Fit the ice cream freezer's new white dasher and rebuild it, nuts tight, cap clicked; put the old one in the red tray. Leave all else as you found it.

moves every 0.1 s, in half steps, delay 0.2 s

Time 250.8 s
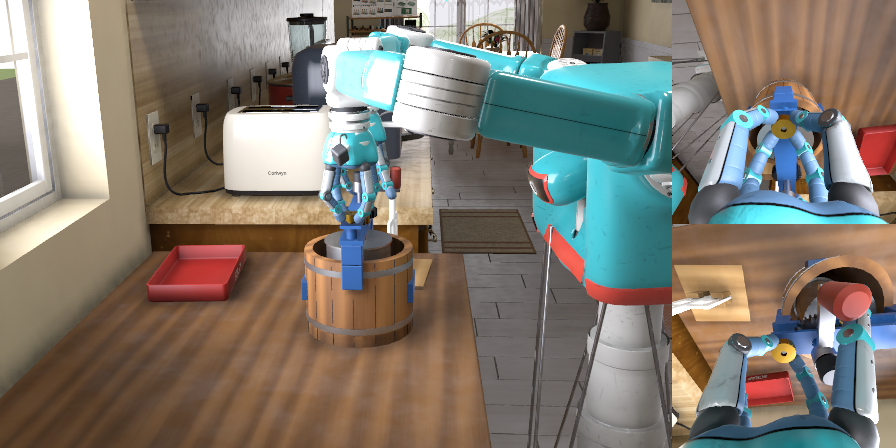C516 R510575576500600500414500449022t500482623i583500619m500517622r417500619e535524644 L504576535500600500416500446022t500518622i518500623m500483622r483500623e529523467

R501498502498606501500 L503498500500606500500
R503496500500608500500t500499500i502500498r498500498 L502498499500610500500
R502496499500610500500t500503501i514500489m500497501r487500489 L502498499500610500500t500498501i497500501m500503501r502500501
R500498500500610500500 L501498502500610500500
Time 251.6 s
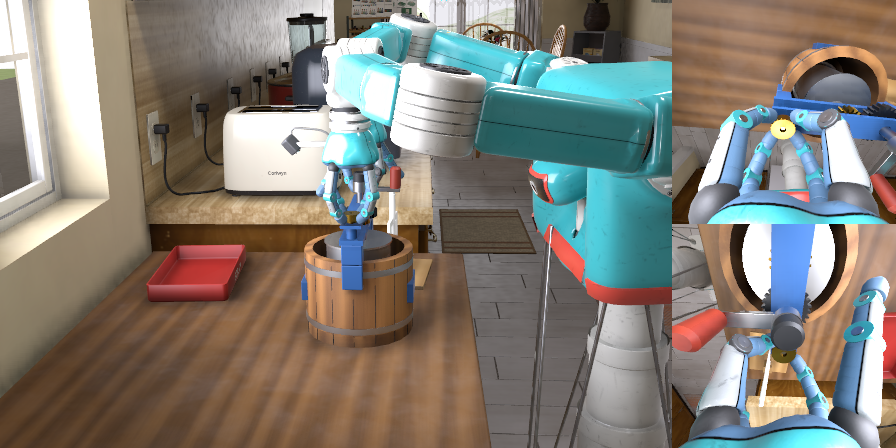C516 R510575576500600500438500578023t500482624i593500612m500518623r409500613e536518644 L504576535500600500435500576023t500518623i519500624m500482623r482500623e528528467

R503496500500402500500i495500504r504500503 L501496502500404500500t500492496i486500493m500514493
R503496500500392500500t500512494i495500504m500483491r504500503 L501496502500392500500r513500493
R503496500500390500500t500513493i494500504m500481489 L503494500501390502500t500492496i485500492m500515492r514500493
R502496499500390500500t500514492i494500504m500480488r503500502e498508501 L503494500500390500500i486500493m500513493r513500494
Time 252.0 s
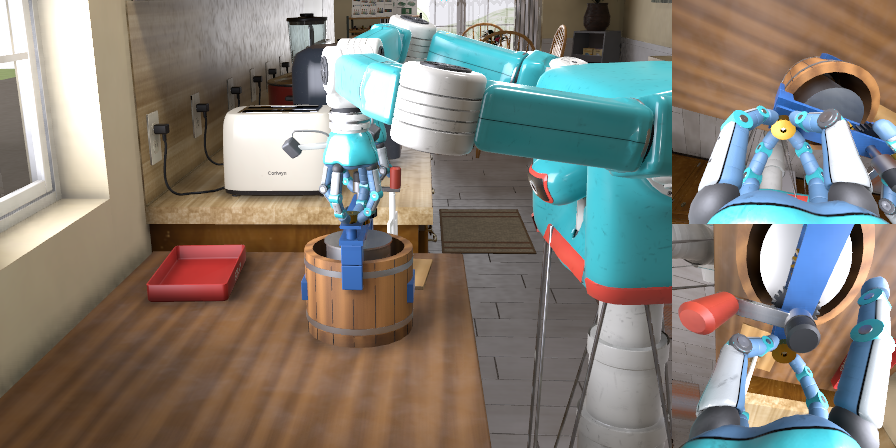C516 R510575576500600500408500539020t500484622i590500614m500516622r412500615e536521644 L504577535500600500406500535020t500516621i517500622m500484622r484500621e528526467

R503496500500392500500t500507497i499500501m500490495r501500501 L503494500500392500500t500496498i493500497m500507497r507500497
R503496500500392500500t500499500i504500498m500500501r499500499 L503494500500392500500t500499500i500500501m500500501r501500500
R503496500500440500500t500498500m500502500 L503494500500440500500t500501500i502500500m500498500r499500500
R503496500500528500500t500497500m500503500 L503496500500528500500t500503500i503500500m500497500r497500500
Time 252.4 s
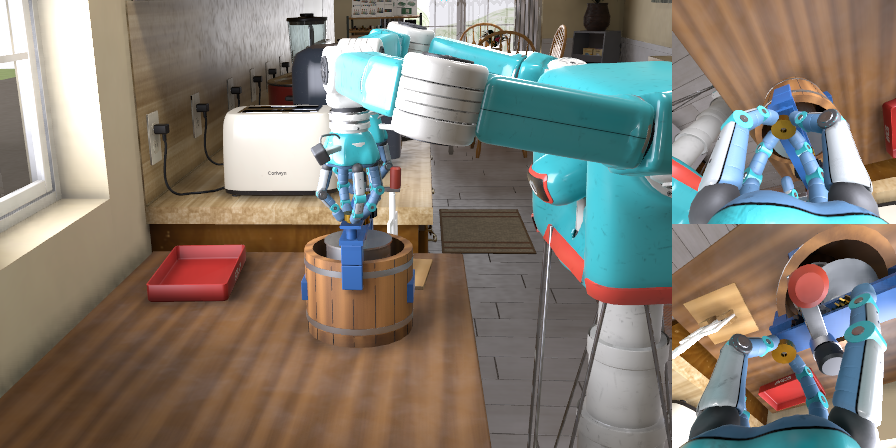C516 R510575576500600500405500468019t500484622i585500617m500516622r414500617e535523644 L504577535500600500407500464020t500517621i517500622m500484622r484500622e529524467

R503496500500588500500t500497500m500503500 L503498500500588500500i502500499
R502498499500608500500i502500498e504482499 L503498500498606501500
R502498499500610500500t500498500i503500498 L503498500498610501500
R503496500500610500500t500498500m500502500r493500495 L503498500500610500500t500499500
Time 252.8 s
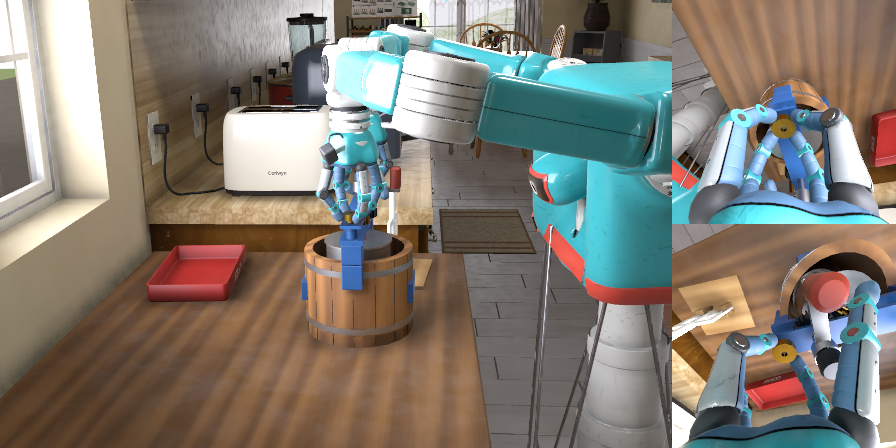C516 R511575576500600500404500473026t500481623i588500615m500520622r416500618e535523644 L504576535500600500405500469025t500520622i520500622m500481622r482500622e529524467

R503496500500608500500t500501500i509500493m500500501r488500490 L502496499500610500500t500498501i497500501m500503501r502500501
R501498502501608502500t500505499i507500494m500493498r489500492 L502496499500610500500
R501498502501584502500t500502500i506500495m500498500r492500493e504486499 L503498500500584500500t500497501i497500501
R502496499500538500500m500498499 Lt500498499i496500498m500505497r504500498
